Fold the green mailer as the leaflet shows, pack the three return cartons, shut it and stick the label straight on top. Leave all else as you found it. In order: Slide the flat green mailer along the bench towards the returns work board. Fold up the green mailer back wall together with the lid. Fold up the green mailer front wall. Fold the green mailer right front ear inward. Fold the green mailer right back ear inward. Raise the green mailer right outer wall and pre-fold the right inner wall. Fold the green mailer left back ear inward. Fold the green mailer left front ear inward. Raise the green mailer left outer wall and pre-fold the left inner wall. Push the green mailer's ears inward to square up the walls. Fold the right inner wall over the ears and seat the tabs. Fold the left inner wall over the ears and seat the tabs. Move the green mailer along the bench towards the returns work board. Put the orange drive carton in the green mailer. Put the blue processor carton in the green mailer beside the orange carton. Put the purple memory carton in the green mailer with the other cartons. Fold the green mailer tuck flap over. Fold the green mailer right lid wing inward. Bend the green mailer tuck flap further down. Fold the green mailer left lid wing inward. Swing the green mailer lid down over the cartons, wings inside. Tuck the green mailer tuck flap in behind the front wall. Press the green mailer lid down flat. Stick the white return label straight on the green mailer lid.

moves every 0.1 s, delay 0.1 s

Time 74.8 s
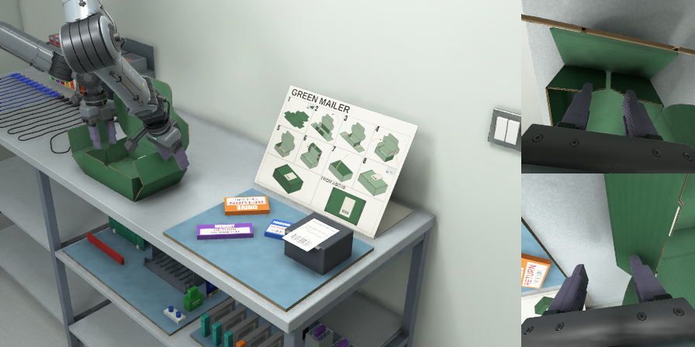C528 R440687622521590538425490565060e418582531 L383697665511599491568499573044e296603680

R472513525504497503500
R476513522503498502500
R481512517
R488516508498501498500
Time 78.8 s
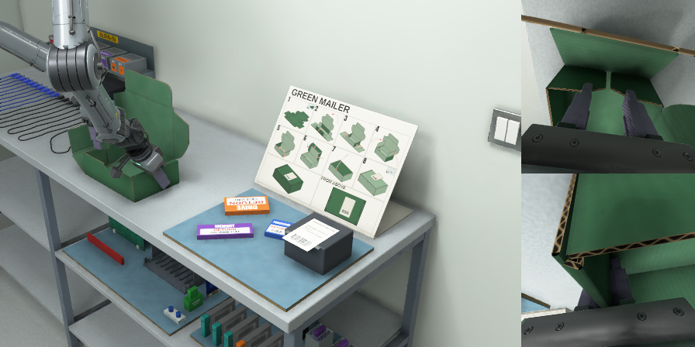C528 R432710629532588534427500569014e405598548 L384697665511599491569499573044e296603679

hold
hold
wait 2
R500509500501500499495
R500506500
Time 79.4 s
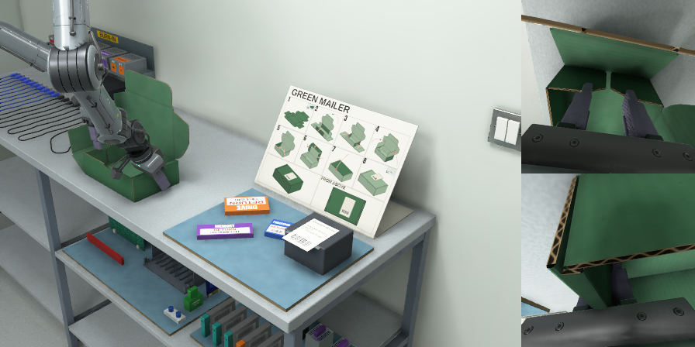C528 R432711628531589533427500569014e405598548 L384697665511599491569499573044e296603679

R501505500
L496504502
L496492501
L495477500
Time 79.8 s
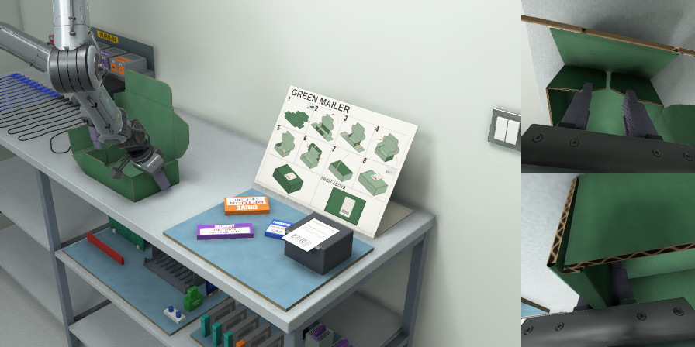C528 R431711628531589533427500569013e405598548 L383696665511599490569500573044e295603680

L496463498
L496456498501498500516
L493460503501492500500
L489469510502484500500
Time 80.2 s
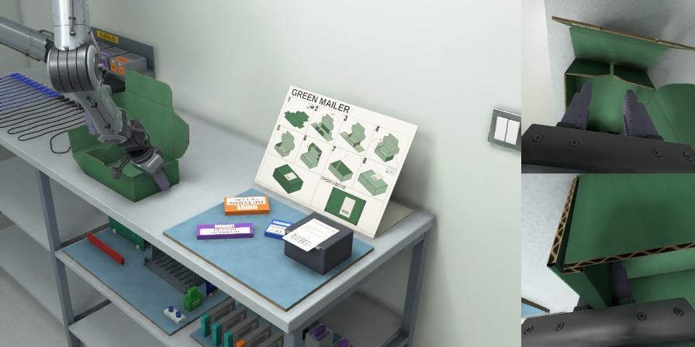C528 R431711628531589533427500569013e405598548 L381680664511599492566499575044e289600686

L486482514502478500500
L486493518503475499500
L486499518503474498500
L486500520502473497500
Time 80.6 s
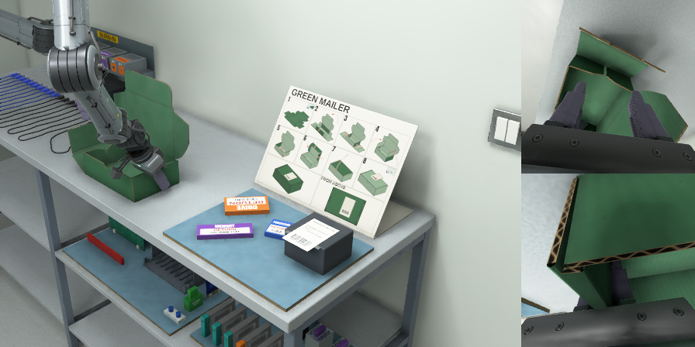C528 R431711628531589533427500569013e405598548 L376673671514599499537496593060e285598695

L485500518502474497500
L485500518502474497500e487493493
L486500520502474496500
L485500519502474495500
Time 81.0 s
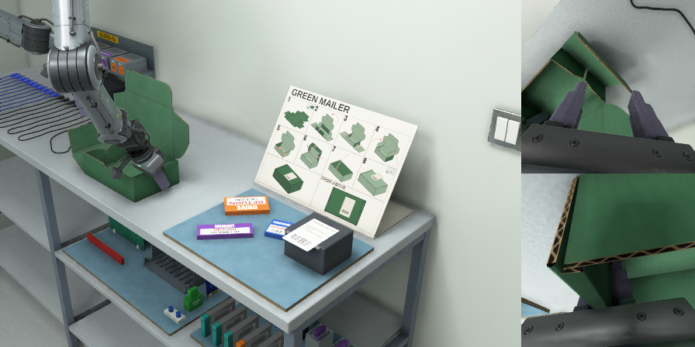C528 R431711628531589533427500569013e405598548 L370673679517598508497493600060e278594692

L485500519502474494500
L485501518501475494500
L487503518501475493500
L489506518501475493500
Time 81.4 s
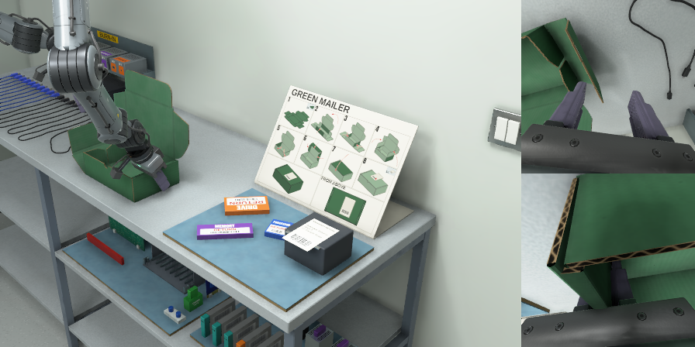C528 R431711628531589533427500569013e405598548 L364673688521596517458493591060e271589686

L493517514501478493500
L498528511500482494500
L502530506500486495500
L504526504500491497500
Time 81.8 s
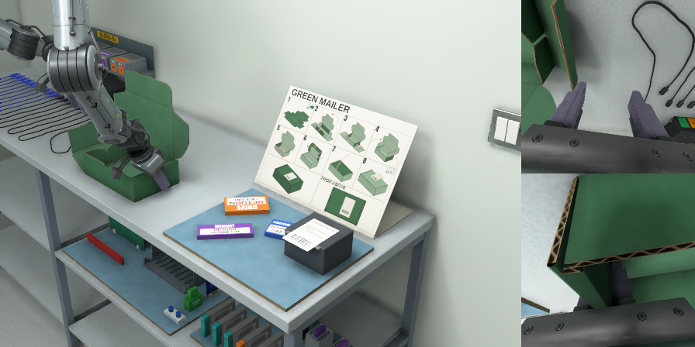C528 R431711628531589533427500569013e405598548 L362682693524594524431499573060e272589680

L502515501500496499500
L500505501
hold
hold
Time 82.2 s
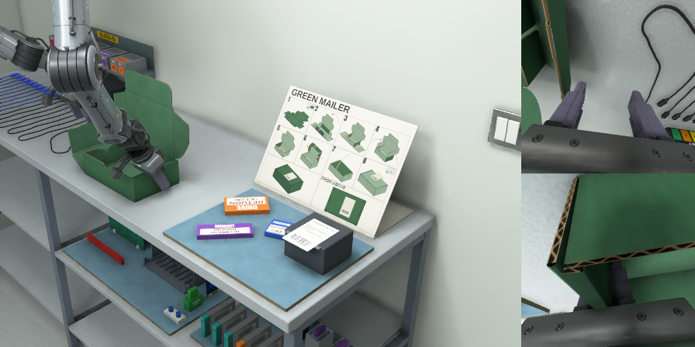C528 R431711628531589533427500569013e405598548 L363687694524593526427500568060e274590678

hold
hold
hold
L499500501
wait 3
L507502494
L516504486499500499500
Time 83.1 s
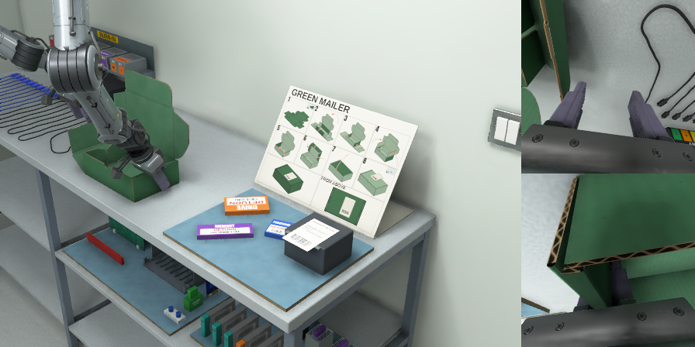C528 R431711628531589533427500569013e405598548 L364688693524594526427500569060e275591678

L523500480499500497500
L524496479500501495500
L527496477500502493500
L530499475500503492500
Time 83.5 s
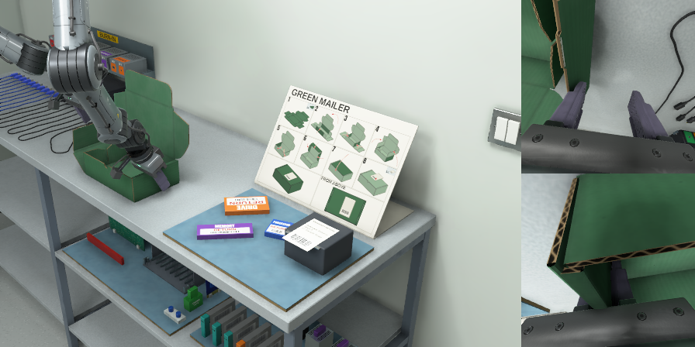C528 R432711628531589533427500569013e405598548 L374687683531592525428506569060e281594672

L528502476500503492500
L527505477499503493500e514507497
L526510478498503495500
L524513480498502497500
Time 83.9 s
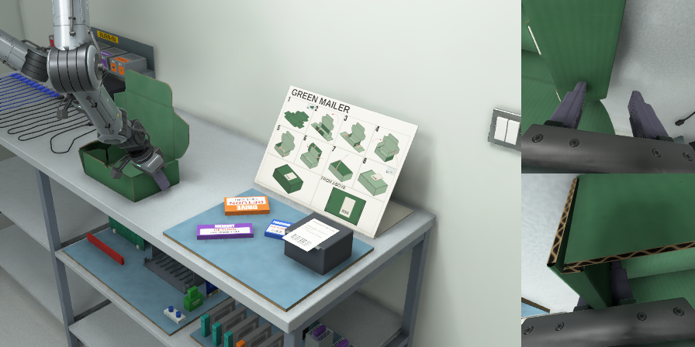C528 R432711628531589533427500569013e405598548 L386689672542588522432514572060e288597669

L520512482
L516511486
L508515491501499502500
L500519498504498504500
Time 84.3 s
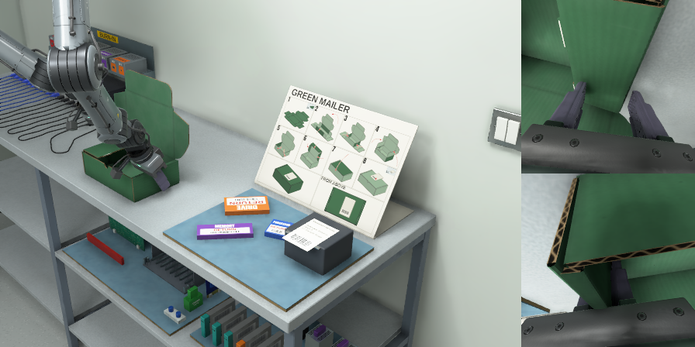C528 R432711628531589533427500569013e405598548 L393695666542588522432514572060e297600665

L495522502506496506500
L493522504506495508500
L492519505505496506500
L491516507503498503460
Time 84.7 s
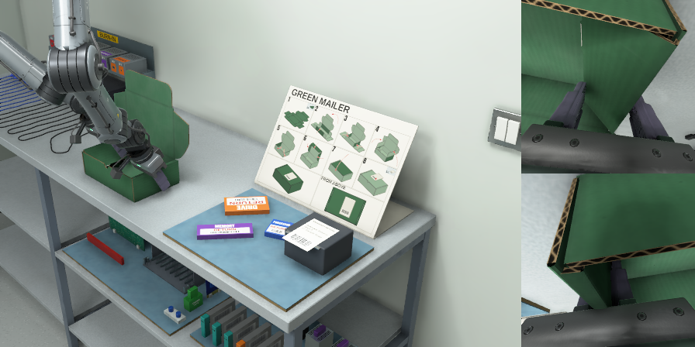C528 R432711628531589533427500569013e405598548 L391704667533589532427502569060e306602661

L490511507502499501460
L492505506502500500460
L495502504
L497502503501500500467
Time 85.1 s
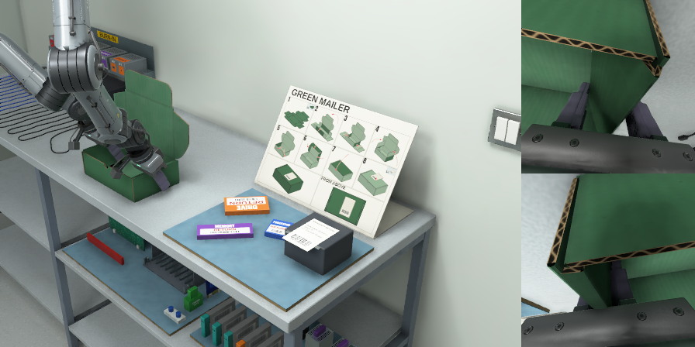C528 R431711629530589533427499568013e405598548 L389707669532588534427501568037e306602662

L497505503
L498507502
L500505500
L500504500500500500491
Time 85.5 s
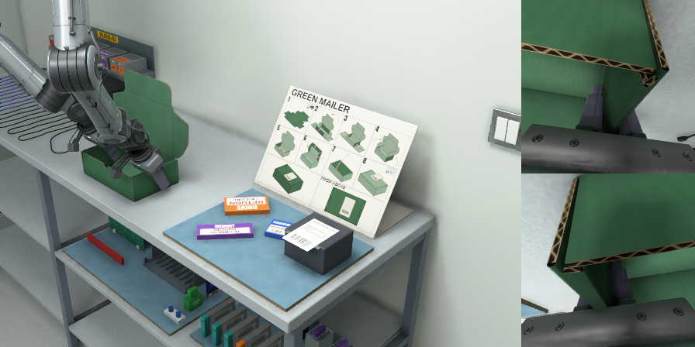C528 R431711629531589533427500568013e405598548 L388708670532588534427500568019e307602662

hold
hold
R502505498
L501503499500500500495
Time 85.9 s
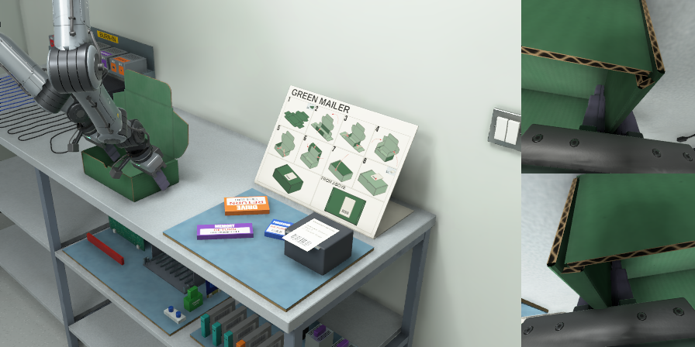C528 R431711629531589533427500568013e405598548 L388709670532588534427500568014e307602662

hold
hold
hold
hold
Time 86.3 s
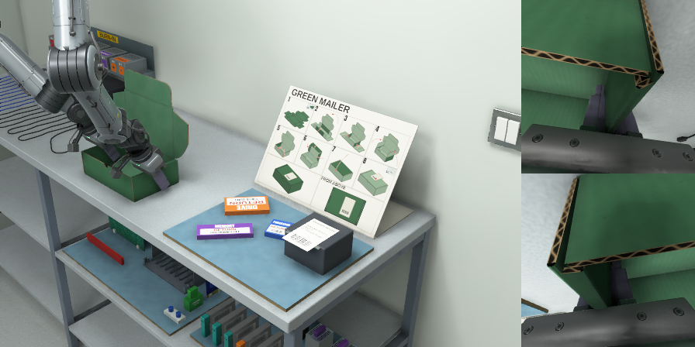C528 R431711629531589533427500568013e405598548 L388709670532588534427500568013e307602662

hold
hold
hold
hold
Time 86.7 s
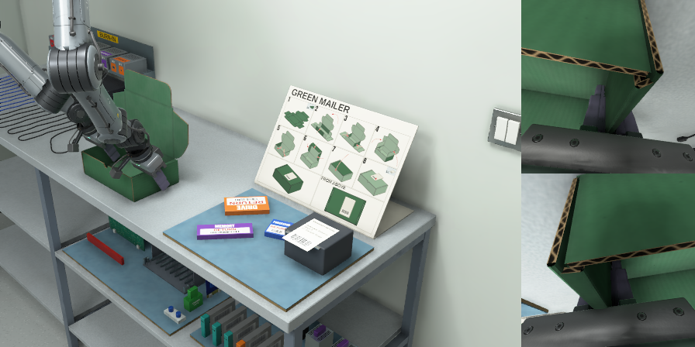C528 R431711629531589533427500568013e405598548 L388709670532588534427500568013e307602662

hold
L501503499500500500509
L500504500
L500508500
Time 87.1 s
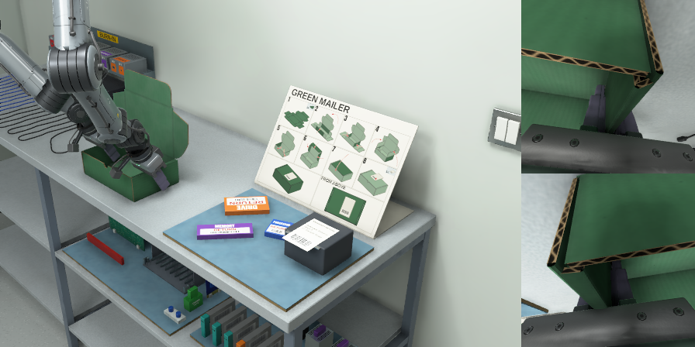C528 R431711629531589533427500568013e405598548 L388709670532588535427500568013e307602662

L499512500500500500490
L499516500500500500497
L499518500
hold
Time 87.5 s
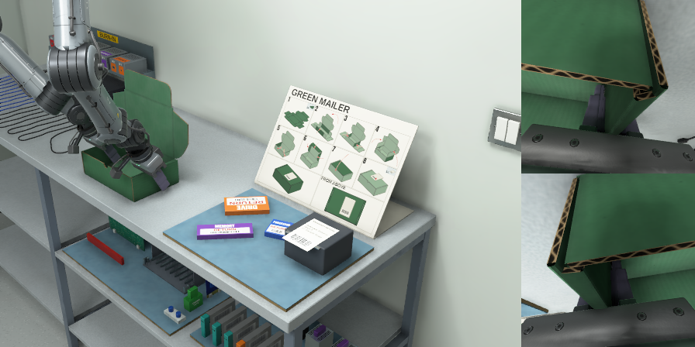C528 R431711629531589533427500568013e405598548 L388710670532588535427500568013e308602662

L499516500500500500496
L500514500500500499508
hold
hold
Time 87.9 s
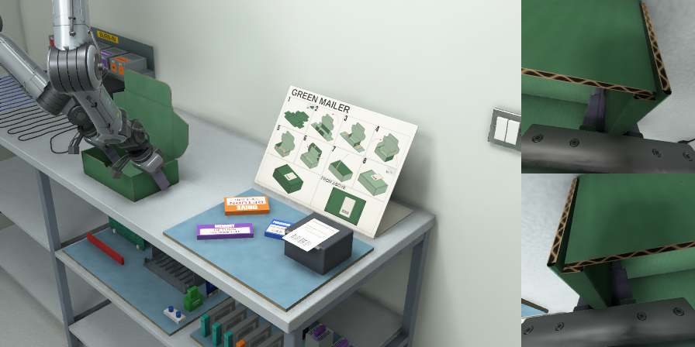C528 R431711629531589533427500568013e405598548 L387711670532589534427500568014e308603662

hold
hold
L500513501
hold
